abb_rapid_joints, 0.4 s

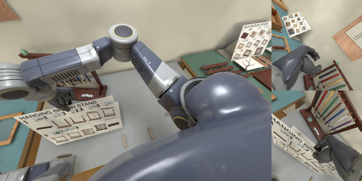R joints -15 100 -91 75 83 -94 99, 393 159 272, -33 6 -94, 93 -16 -34, 0, tips 15 38 124, 23 52 124, 6 51 125, -10 43 56, -22 42 50. L joints 34 27 30 95 64 -75 31, 510 462 338, 76 -65 -3, -65 -76 3, 22, tips 15 -29 124, 24 -65 125, 6 -65 125, -10 -41 66, -21 -39 60. Torso joints 567. Base. Head -30 57. Camera 94 -33 675, 46 -27 -84, -51 -86 0
T_ROB_R: MoveAbsJ [-15.2,100.0,-90.8,74.7,82.5,-94.4,99.1], vmax, fine, tool0;
T_ROB_R: g_MoveTo 0.0;
T_ROB_R: Set_thumb [15.4,38.3,123.7];
T_ROB_R: Set_index [23.4,52.3,124.0];
T_ROB_R: Set_middle [5.8,50.5,124.8];
T_ROB_R: Set_ring [-10.1,43.4,55.6];
T_ROB_R: Set_little [-21.9,41.8,50.5];
T_ROB_L: MoveAbsJ [33.8,27.3,30.0,95.4,64.0,-74.9,30.5], vmax, fine, tool0;
T_ROB_L: g_MoveTo 21.5;
T_ROB_L: Set_thumb [15.2,-28.6,124.0];
T_ROB_L: Set_index [23.5,-64.9,125.5];
T_ROB_L: Set_middle [6.2,-65.4,125.0];
T_ROB_L: Set_ring [-10.3,-40.6,66.0];
T_ROB_L: Set_little [-21.1,-39.5,59.8];
Set_torso [567.3];
Set_base [0.0,0.0,0.0];
Set_head [-30.4,57.3];

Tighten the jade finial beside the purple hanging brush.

T_ROB_R: MoveAbsJ [-13.3,98.3,-90.9,70.1,85.5,-92.0,92.9], vmax, fine, tool0;
T_ROB_R: Set_thumb [15.6,51.2,118.9];
T_ROB_R: Set_index [21.7,47.4,121.7];
T_ROB_R: Set_middle [5.9,43.4,120.6];
T_ROB_R: Set_ring [-10.4,42.8,55.8];
T_ROB_R: Set_little [-21.2,40.9,50.9];
T_ROB_L: MoveAbsJ [33.9,27.5,29.9,95.5,63.9,-75.0,30.7], vmax, fine, tool0;
T_ROB_L: g_MoveTo 21.7;
T_ROB_L: Set_thumb [15.4,-28.6,124.0];
T_ROB_L: Set_index [23.5,-65.0,125.5];
T_ROB_L: Set_middle [6.2,-65.5,124.9];
T_ROB_L: Set_ring [-10.4,-40.6,65.8];
T_ROB_L: Set_little [-20.7,-39.4,60.0];
Set_torso [566.1];
Set_base [-0.1,0.1,0.0];
